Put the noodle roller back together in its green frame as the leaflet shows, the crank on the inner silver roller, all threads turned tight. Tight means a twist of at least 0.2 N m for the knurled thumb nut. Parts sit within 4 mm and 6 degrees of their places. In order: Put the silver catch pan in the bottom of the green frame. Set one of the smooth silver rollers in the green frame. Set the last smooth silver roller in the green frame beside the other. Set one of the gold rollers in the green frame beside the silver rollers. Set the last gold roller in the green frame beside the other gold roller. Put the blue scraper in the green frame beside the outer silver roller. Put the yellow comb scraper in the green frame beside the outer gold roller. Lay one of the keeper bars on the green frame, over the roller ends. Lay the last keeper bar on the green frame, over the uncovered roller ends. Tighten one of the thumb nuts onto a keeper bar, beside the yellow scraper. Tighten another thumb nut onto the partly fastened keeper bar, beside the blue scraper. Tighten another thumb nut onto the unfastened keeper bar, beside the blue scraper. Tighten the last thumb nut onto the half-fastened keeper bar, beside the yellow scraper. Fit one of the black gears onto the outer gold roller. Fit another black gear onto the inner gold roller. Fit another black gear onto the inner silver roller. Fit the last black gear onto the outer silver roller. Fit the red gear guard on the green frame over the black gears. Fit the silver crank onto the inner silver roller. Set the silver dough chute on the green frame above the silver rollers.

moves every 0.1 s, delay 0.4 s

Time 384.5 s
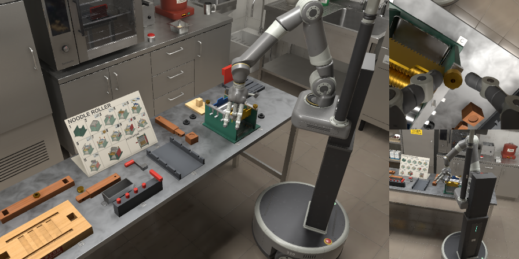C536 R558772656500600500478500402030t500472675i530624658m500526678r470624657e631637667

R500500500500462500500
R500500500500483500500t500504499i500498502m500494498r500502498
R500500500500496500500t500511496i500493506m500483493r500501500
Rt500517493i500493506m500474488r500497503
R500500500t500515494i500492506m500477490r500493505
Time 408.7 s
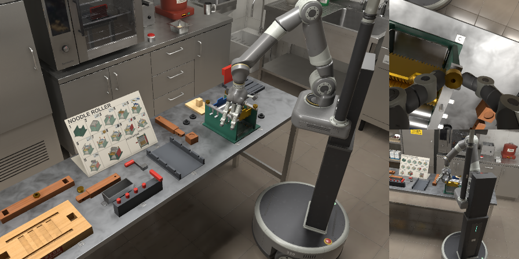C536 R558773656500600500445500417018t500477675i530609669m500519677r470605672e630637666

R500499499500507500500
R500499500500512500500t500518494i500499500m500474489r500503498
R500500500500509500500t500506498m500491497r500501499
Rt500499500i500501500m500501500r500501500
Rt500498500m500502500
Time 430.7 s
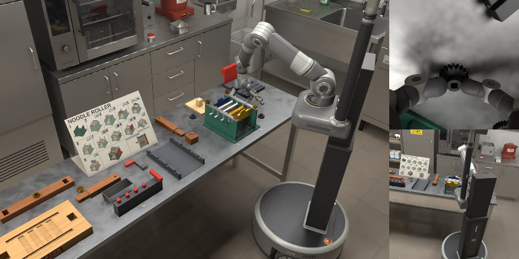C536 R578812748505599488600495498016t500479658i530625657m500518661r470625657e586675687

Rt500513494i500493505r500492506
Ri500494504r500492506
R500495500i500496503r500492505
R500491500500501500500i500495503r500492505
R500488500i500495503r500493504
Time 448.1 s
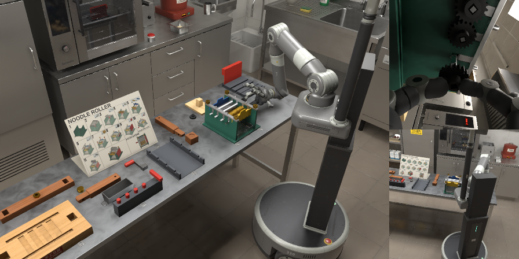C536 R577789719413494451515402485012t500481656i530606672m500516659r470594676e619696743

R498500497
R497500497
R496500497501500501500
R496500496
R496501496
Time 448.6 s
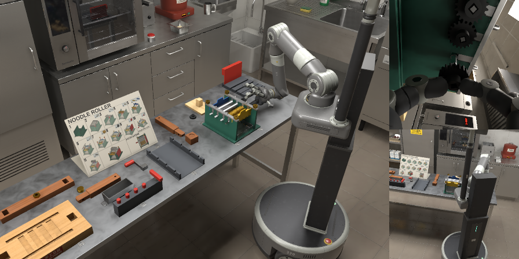C536 R577789718413495452515402484013t500480657i530603674m500516660r470594677e619696743

R496501496501500501500
R496500496
R497500497
R497500496
R496500496
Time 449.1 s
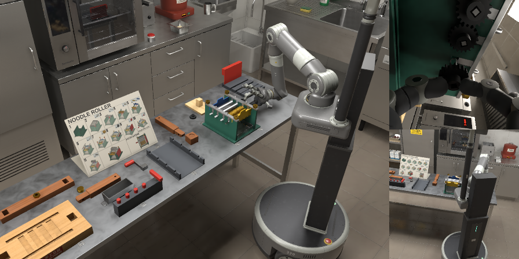C536 R575789717413494451516403483013t500480657i530607671m500516660r470594677e617696742

R496499497
R496499496
R496500495
R496500496
R496500497
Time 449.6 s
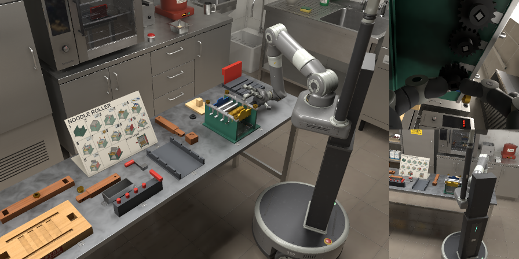C536 R573789715413494451517403483013t500480657i530607671m500516660r470594677e615696742

R496500496
R496500496
R497500497
R498500497
R498500498
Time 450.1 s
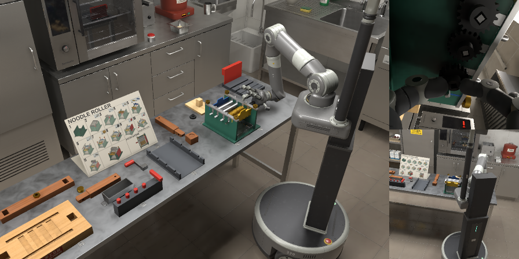C536 R571789713413494451517403483013t500480657i530607671m500516660r470594677e614696740

Rt500507496m500488494
Rt500507497m500489495
hold
Rt500505497m500492496
Rt500502499m500497499
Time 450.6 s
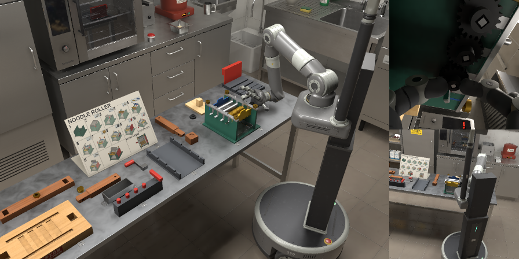C536 R569789711413494451517403483013t500480657i530607671m500516660r470594677e612696739

Rt500499500m500501500
Rt500498500m500502500
Rt500496500m500503500
hold
R500500500m500502500
Rt500499500m500502500
R501500501t500501500
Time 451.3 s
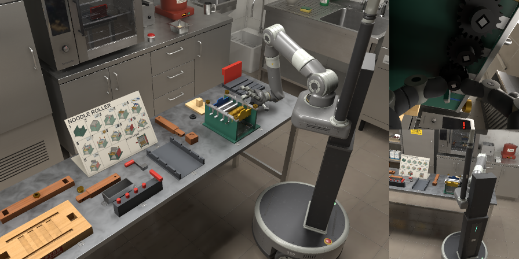C536 R569789711413494451517403483016t500479657i530607671m500518661r470594677e612696739

R504500504t500501500
R508498508502500500500t500499500i500503498m500502500r500506497
R508493510506500501500i500508494r500517491
R505487509511500502500t500499501i500511492r500523486
R498481506519500503500i500508494r500521486
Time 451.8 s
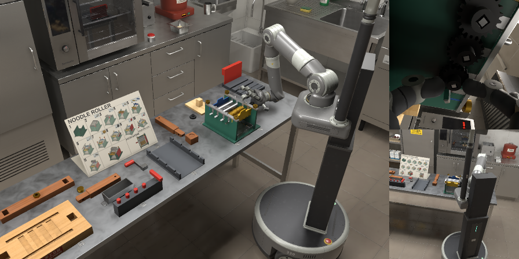C536 R569789711413494451517403483021t500476657i530607671m500521660r470594677e612696739

R492476504525500504500r500514490
R487474501529499504500i500505496r500508493e498454468
R484475500532498505500i500505496r500504496
R483477499533497505500i500505496r500503497
R483480499533496504500i500505495
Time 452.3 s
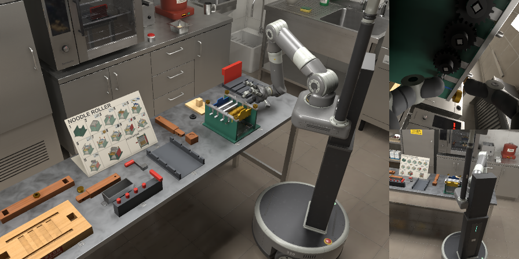C536 R572784716413500451519408466024t500476658i530615665m500523660r470615665e615687737

R483481499532494504500i500504496r500505496
R483481499532493504500i500504496r500505496
R483481500532492504500i500503497
R483481499532490503500r500501499
R483481499531489502500r500501499
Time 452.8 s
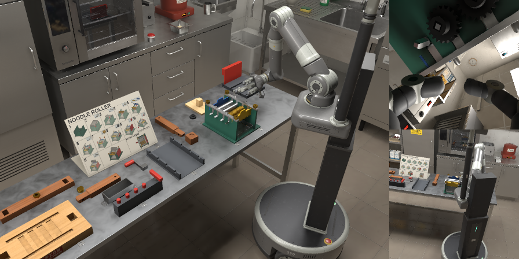C536 R563771716414521453529446421024t500476658i530621660m500523660r470621661e614663717

R483481499530488502500i500503497
R483482499530487502500i500503497
R482482500530485502500i500503497
R482483500529484501500i500503497
R483485499528483501500
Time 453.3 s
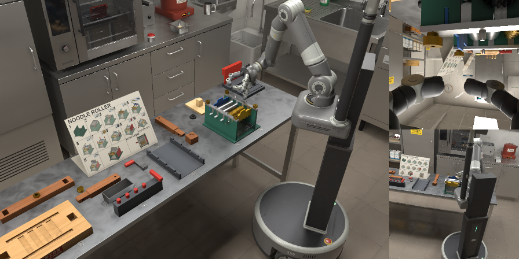C536 R553761716421544458549507413024t500476658i530619662m500523660r470623658e622645692

R483488499527482501500
R482491499527481500500
R482494499526480499500i500506495
R482497499525479499500
R482500499525478499500
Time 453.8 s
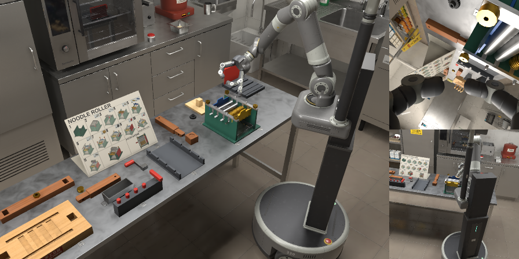C536 R545753715429561464569547444024t500476658i530616664m500523660r470623658e629639682

R482502498524477498500i500505496
R482505498522476497500i500505496
R482509499521476497500i500505496
R482513499521475496500i500504496
R483516498520474496500
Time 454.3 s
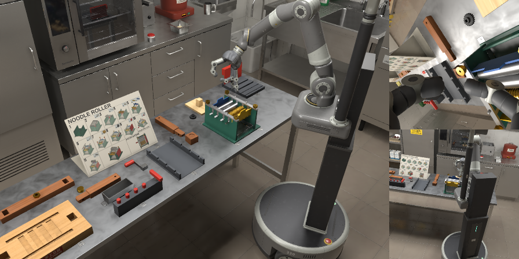C536 R535750715442577473580560503024t500476658i530618663m500523660r470623658e630638677

R482519499518473495500i500503497
R482521500517473494500
R482521499516472494500i500503497
R482521498515471493500i500504496
R483522499514471493500
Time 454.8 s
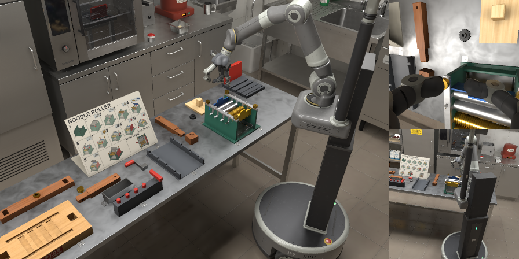C536 R526756714459589483566542562024t500476658i530622660m500523660r470623658e620642675

R482522499513471492500i500503497
R482522499512471491500
R482523498511471491500
R483528498509471491500
R484532499508472490500i500503497
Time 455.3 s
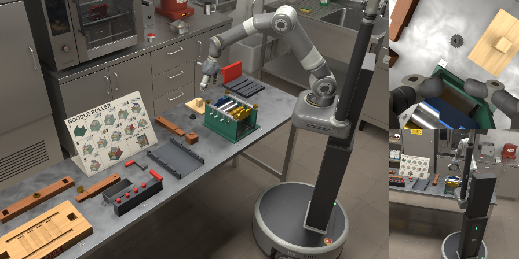C536 R516768714477597493524512596024t500476658i530621660m500523660r470623658e605652674

R485537500506474490500
R485540499505476491500
R488537500504480492500i500503497
R491530499503485494500
R496517500502492497500i500503497
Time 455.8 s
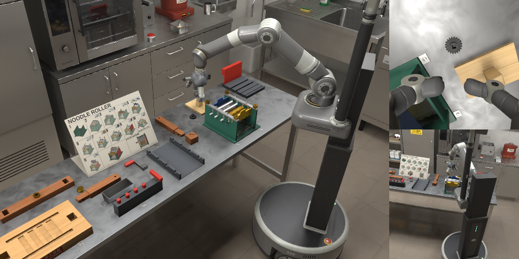C536 R507783714496600505468494595024t500476658i530620661m500523660r470623658e589667673

R499506500i500503497
hold
hold
R500502500501492501500
R500504500501484500500i500506495
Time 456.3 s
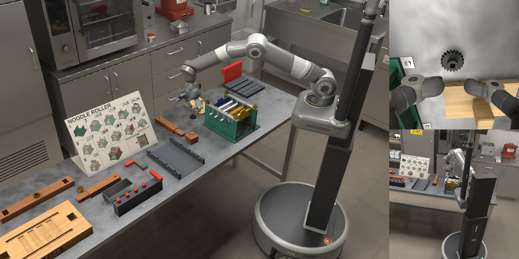C536 R501800714507599512438495579024t500476658i530617663m500523660r470623658e578685674

R501504500502483500500
R500504500502485500500
R500504499502485500500i500505496
R500505500502485499500i500505496
R500505500502485499500i500505496
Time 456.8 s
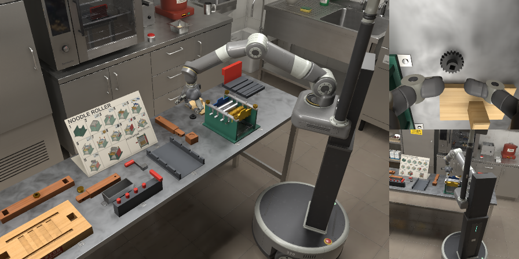C536 R501801714505599513429494570024t500476658i530616665m500523660r470623658e578684674

R501505500502485499500i500504496
R500504500503484499500
R500505500503484499500
R500505500503486499500
R500505500502487499500
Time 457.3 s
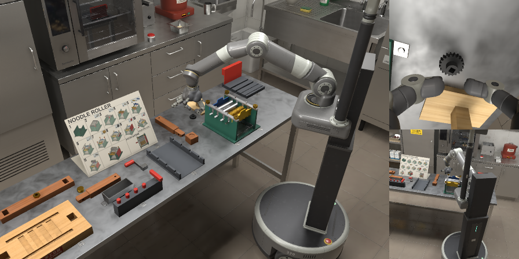C536 R501804714502598518412493547024t500476658i530622660m500523660r470623658e579682674

R501505500502487499500
R501506500502488499500
R500508500502488499500
R500510500502489499500
R500510500502494499500
